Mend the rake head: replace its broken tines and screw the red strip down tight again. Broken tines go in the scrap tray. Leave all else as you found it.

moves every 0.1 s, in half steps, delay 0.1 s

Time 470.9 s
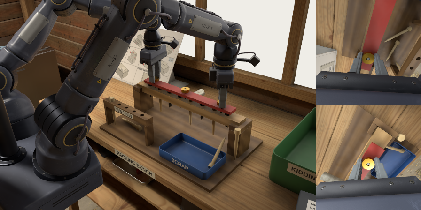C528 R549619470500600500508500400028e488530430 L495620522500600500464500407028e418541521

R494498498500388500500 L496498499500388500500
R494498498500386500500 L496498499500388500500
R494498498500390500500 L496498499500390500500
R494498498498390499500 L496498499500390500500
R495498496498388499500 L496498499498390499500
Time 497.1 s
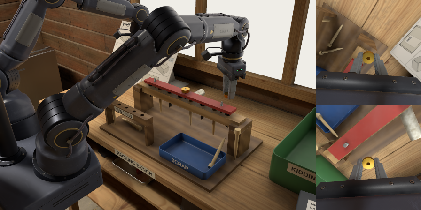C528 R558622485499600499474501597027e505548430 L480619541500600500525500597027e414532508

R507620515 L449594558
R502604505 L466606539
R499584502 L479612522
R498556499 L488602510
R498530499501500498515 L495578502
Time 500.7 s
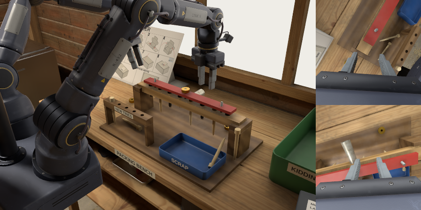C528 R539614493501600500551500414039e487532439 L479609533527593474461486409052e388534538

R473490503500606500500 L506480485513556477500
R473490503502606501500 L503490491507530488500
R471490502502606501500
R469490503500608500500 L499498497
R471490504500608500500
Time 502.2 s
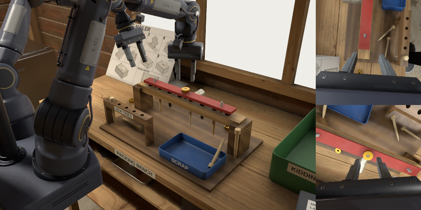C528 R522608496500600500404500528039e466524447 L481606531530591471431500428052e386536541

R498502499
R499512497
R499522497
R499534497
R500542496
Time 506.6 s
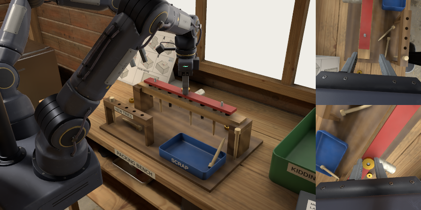C528 R522619496500600499489501599027e493535428 L481606531530591471431500428052e386536541

R498498499500436500500
R496498499500484500500
R496500499502544501500
R498498499502590501500
R498498499500608500500
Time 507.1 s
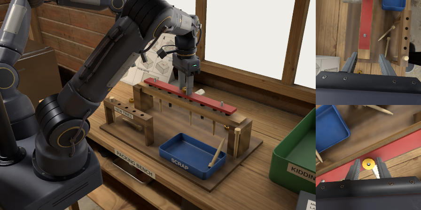C528 R522619496500600500465500594039e494535427 L481606531530591471431500428052e386536541

R498498499500610500500
R498498499500612500500
R498498499498610499500
R498498499498612499500
R498498499500610500500
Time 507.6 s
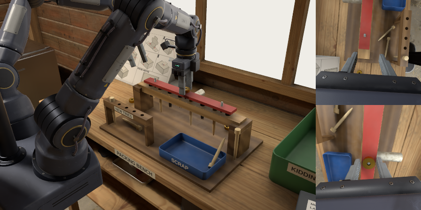C528 R522619496500600500564500577039e489532431 L481606531530591471431500428052e386536541

R498498499500612500500
R498498499500612500500
R498498499501612498500
R498498499500612500500
R496498499500612500500
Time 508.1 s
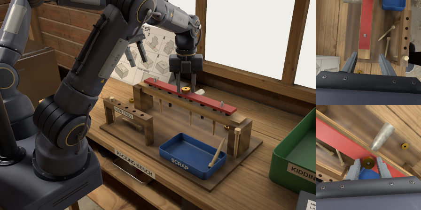C528 R522619496500600500598500483039e484529434 L481606531530591471431500428052e386536541

R498500499500610500500e489496513
R498500499500610500500
R499498497500612500500
R498498499500612500500
R498498499500610500500
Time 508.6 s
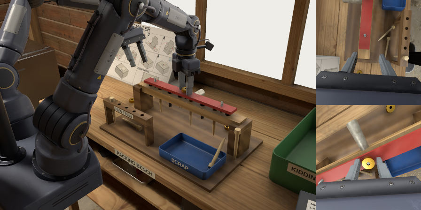C528 R522619496500600500533500406039e480527438 L481606531530591471431500428052e386536541

R498498499500610500500
R498500499500612500500
R499500497500612500500
R499498497501610498500
R496498499501610498500
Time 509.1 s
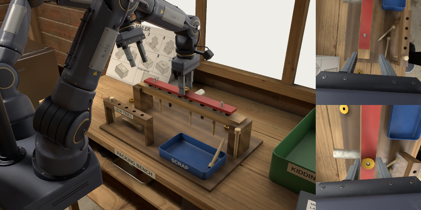C528 R522619496500600500433499425039e475526444 L481606531530591471431500428052e386536541

R498498499500612500483
R498498499500610500500
R498498499500604500478
R498500499500564500500
hold
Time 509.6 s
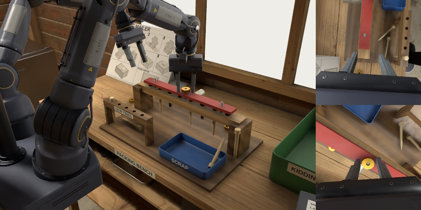C528 R522619496500600500402500519039e469526450 L481606531530591471431500428052e386536541

hold
R499498497500500500500
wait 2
R497498497500452500500
R496498499500406500500
R496498499500392500500
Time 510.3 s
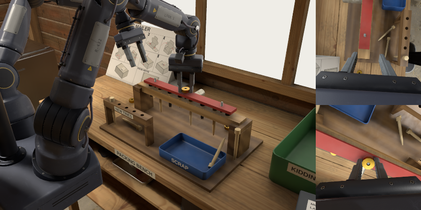C528 R522619496500600500401500514028e469526449 L481606531530591471431500428052e386536541

R496498499500390500500
R496498499500390500500
R496498499500386500500
R496498499500386500500
R496498499499388502500
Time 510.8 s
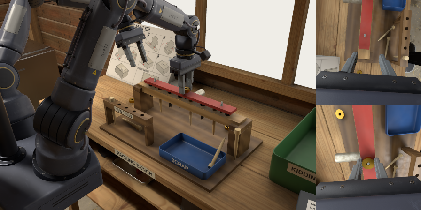C528 R522619496501600500438500421028e475526443 L481606531530591471431500428052e386536541

R496498499499390502500
R497498497500388500500
R497498497500388500500
R497498497499386502500
R497498497499390502500
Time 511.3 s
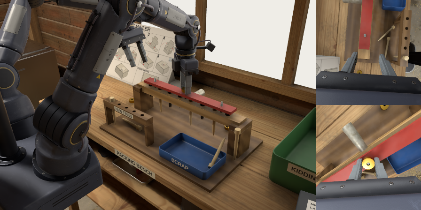C528 R522619496501600500539500408028e480527438 L481606531530591471431500428052e386536541

R497498497500388500500
R497498497500390500500
R497498497500388500500
R497498497500390500500
R497498497498390499500
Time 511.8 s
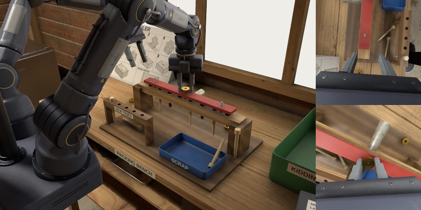C528 R522619496500600500599500489028e485529434 L481606531530591471431500428052e386536541

R497498497498388499500
R497498497500390500500
R497498497500390500500
R497498497500390500500
R497498497500390500500
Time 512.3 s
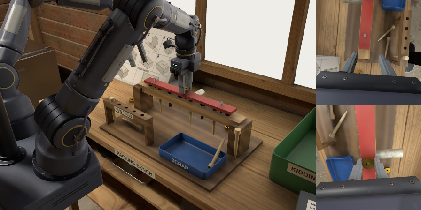C528 R522619496500600500559500581028e489532430 L481606531530591471431500428052e386536541

R497498497500390500511
R496498499500390500500
R496498499500394500500
R498498499500436500500
R499498497500484500500
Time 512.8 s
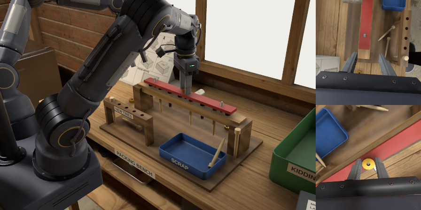C528 R522619496500600500461500592039e494535427 L481606531530591471431500428052e386536541

R498498499500544500500
R498498499500590500500
R498498499500608500500
R498500499500610500500
R498500499500612500500
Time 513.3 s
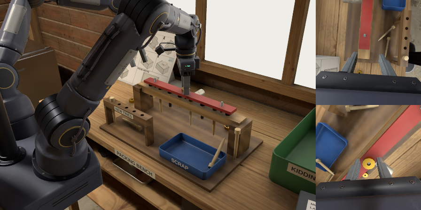C528 R522619496500600500517500599039e491533429 L481606531530591471431500428052e386536541

R498498499500610500500
R498498499500610500500
R498498499500612500500
R498498499500612500500e490496511
R498498499500610500500
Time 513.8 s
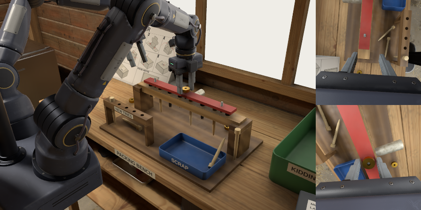C528 R522619496500600500594500535039e487530432 L481606531530591471431500428052e386536541

R498498499500612500500
R498498499500610500500
R498498499500612500500
R499498497500612500500
R499498497500614500500
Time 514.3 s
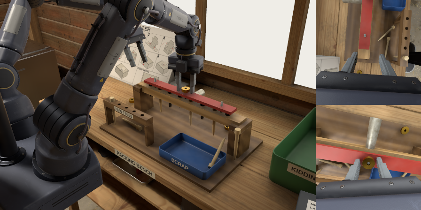C528 R522619496500600500583500444039e483529435 L481606531530591471431500428052e386536541

R496498499500612500500
R498498499500608500500
R498500499500610500500
R498500499501610498500
R498498499501610498500
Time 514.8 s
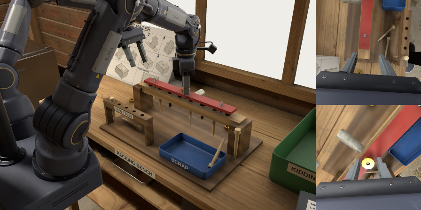C528 R522619496500600500491500400039e478527440 L481606531530591471431500428052e386536541

R498498499500612500500
R498498499500612500500
R499498497500612500500
R497500497500610500483
R498500499500612500500
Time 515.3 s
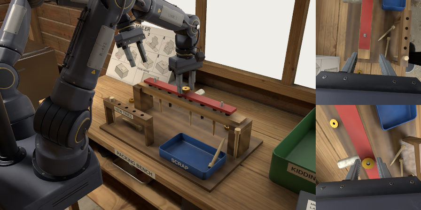C528 R522619496500600499409500458039e472526446 L481606531530591471431500428052e386536541

R498498499501602498478
R498498499501566498500
hold
R498498499500502500500
hold
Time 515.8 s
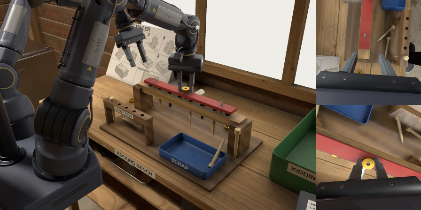C528 R522619496500600500404500528028e468526450 L481606531530591471431500428052e386536541

hold
R498498499500452500500
R498498499500406500500
R496498499500390500500
R496498499500388500500
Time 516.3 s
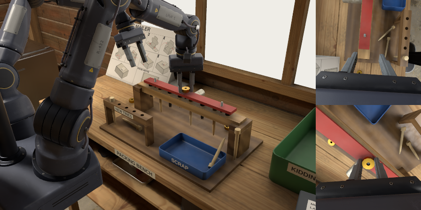C528 R522619496500600499401500483028e470526448 L481606531530591471431500428052e386536541

R496498499500390500500
R496498499500386500500
R496498499500386500500
R496498499499390502500
R496498499499390502500
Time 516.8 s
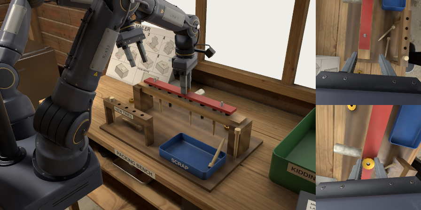C528 R522619496501600500467500406028e476526442 L481606531530591471431500428052e386536541

R496498499500390500500
R497498497500388500500
R497498497499388502500
R497498497499390502500
R497498497500388500500
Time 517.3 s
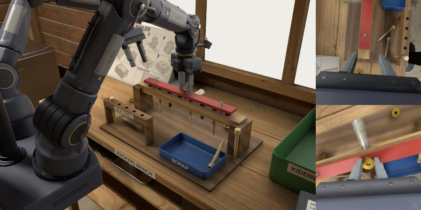C528 R522619496500600500565500424028e481528437 L481606531530591471431500428052e386536541

R497498497500386500500
R497498497500388500500
R497498497498388499500
R497498497498390499500
R497498497500390500500
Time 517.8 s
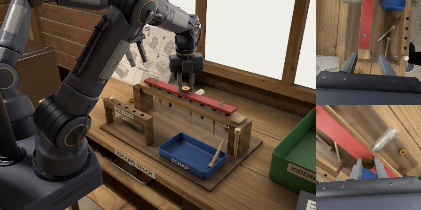C528 R522619496500600500598500520028e486530433 L481606531530591471431500428052e386536541

R497498497500390500500
R497498497500390500500
R499498497500388500500
R499498497500388500500
R499498497500388500511
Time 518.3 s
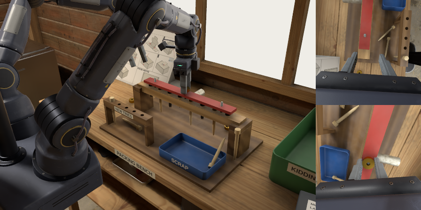C528 R522619496500600500531500595028e490532429 L481606531530591471431500428052e386536541

R499498497500388500500
R499498497500398500500
R497498497500436500500
R496498499500484500500
R497498501500542500500
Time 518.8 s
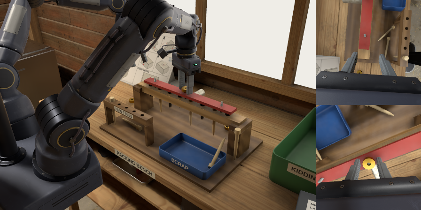C528 R522619495500600500453500588039e494535427 L481606531530591471431500428052e386536541

R497498501500590500500
R498498499501610498500
R498498499501612498500
R498498499500612500500
R499498497500610500500
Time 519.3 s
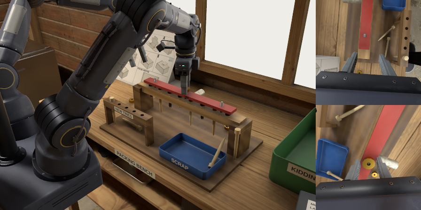C528 R522619496500600500537500593039e491533429 L481606531530591471431500428052e386536541

R498498499500612500500
R498498499500612500500
R498498499500610500500e492496510
R498498499500610500500
R499500497500612500500
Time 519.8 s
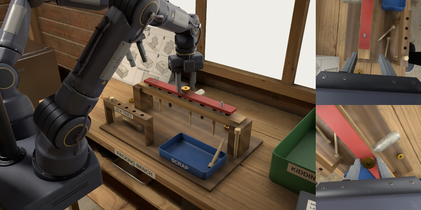C528 R522619496500600500599500513039e487530432 L481606531530591471431500428052e386536541

R498498499500610500500
R498498499500610500500
R498498499500610500500
R498500499500612500500
R498498499500610500500
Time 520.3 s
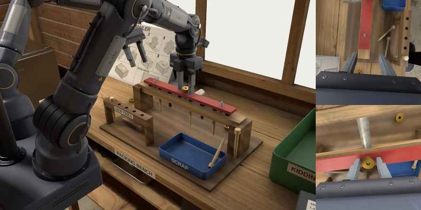C528 R522619496500600500561500421039e482528436 L481606531530591471431500428052e386536541

R498498499500612500500
R496498499500612500500
R497500497500610500500
R499500497501610498500
R498498499500610500500
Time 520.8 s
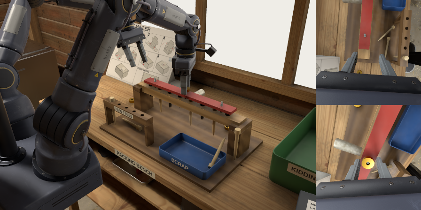C528 R522619496500600500461500408039e477526441 L481606531530591471431500428052e386536541

R498498499500612500500
R499498497500610500500
R499498497500612500483
R498500499500610500500
R498500499500604500478
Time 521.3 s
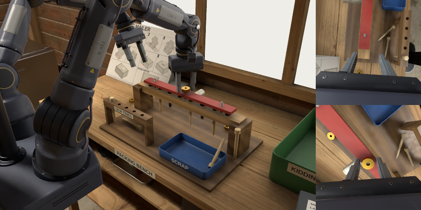C528 R522619496500600500401500489037e472526446 L481606531530591471431500428052e386536541

R498498499500566500500
hold
hold
hold
R499498497500454500500
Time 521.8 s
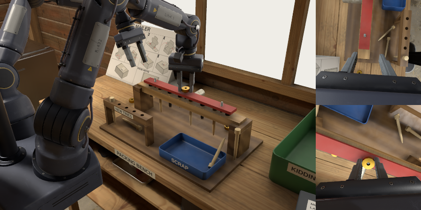C528 R522619496500600500404500528029e469526450 L481606531530591471431500428052e386536541

R499498497500406500500
R499498497500388500500
R496498499500390500500
R496498499500390500500
R496498499500388500500
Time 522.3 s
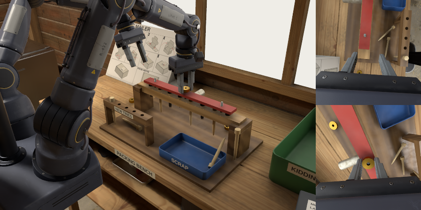C528 R522619496500600500417500445029e473526445 L481606531530591471431500428052e386536541

R496498499500388500500
R496498499500390500500
R496498499500388500500
R497498497500390500500
R497498497500390500500
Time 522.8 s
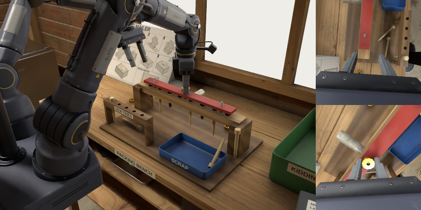C528 R522619496500600500508500400029e478527440 L481606531530591471431500428052e386536541

R497498497500388500500
R496498499500386500500
R496498499500388500500
R497498497500388500500
R497498497500390500500
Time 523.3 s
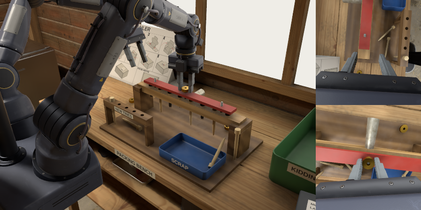C528 R522619496501600500591499458029e483528435 L481606531530591471431500428052e386536541

R497498497499390502500
R497498497499388502500
R497498497500388500500
R497498497500392500500
R497498497500390500500
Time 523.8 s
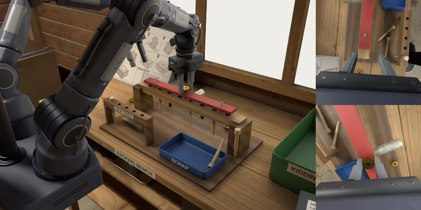C528 R522619496501600500582499558029e488531431 L481606531530591471431500428052e386536541

R497498497498388499500
R497498497498390499500
R497498497499390502510
R497498497499390502500
R497498497500396500500
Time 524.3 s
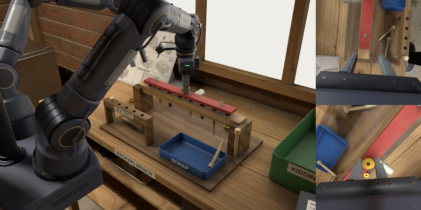C528 R522618496500600500490500599029e492534428 L481606531530591471431500428052e386536541

R497498497500434500500
R498498499500486500500
R497498501500548500500
R498498499500596500500
R498498499500614500500
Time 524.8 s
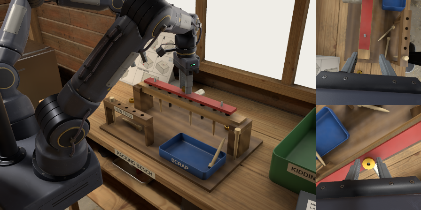C528 R522618496500600500476500597039e493535427 L481606531530591471431500428052e386536541

R498500499500618500500
R498500499500618500500
R498498499500618500500
R498498499500620500500
R499498497500616500500
